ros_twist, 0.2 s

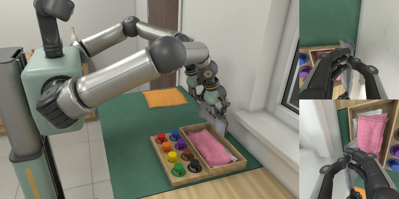R 693 -138 195, 37 1 -93, -93 0 -37, 0, tips 0 -5 143, 23 0 143, 0 12 148, -23 2 144. L 695 43 192, 38 1 -93, 93 -1 38, 0, tips 0 4 142, 23 -7 144, 0 -13 147, -23 -2 144. Base. Camera 174 -890 721, 23 86 -46, 96 -27 -2

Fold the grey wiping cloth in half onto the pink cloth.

right_twist: {linear: {x: 0.030, y: -0.142, z: -0.008}, angular: {x: -0.04, y: -0.08, z: 0.01}}
right_gripper: {position: 0.000}
right_thumb: {thumb_x: 0.000, thumb_y: 0.000, thumb_z: 0.000}
right_index: {index_x: 0.000, index_y: 0.000, index_z: 0.000}
right_middle: {middle_x: 0.000, middle_y: 0.000, middle_z: 0.000}
right_ring: {ring_x: 0.000, ring_y: 0.000, ring_z: 0.000}
left_twist: {linear: {x: 0.030, y: -0.137, z: -0.010}, angular: {x: 0.00, y: -0.06, z: 0.00}}
left_gripper: {position: 0.000}
left_thumb: {thumb_x: 0.000, thumb_y: 0.000, thumb_z: 0.000}
left_index: {index_x: 0.000, index_y: 0.000, index_z: 0.000}
left_middle: {middle_x: 0.000, middle_y: 0.000, middle_z: 0.000}
left_ring: {ring_x: 0.000, ring_y: 0.000, ring_z: 0.000}
cmd_vel: {linear: {x: 0.000, y: 0.000}, angular: {z: 0.00}}
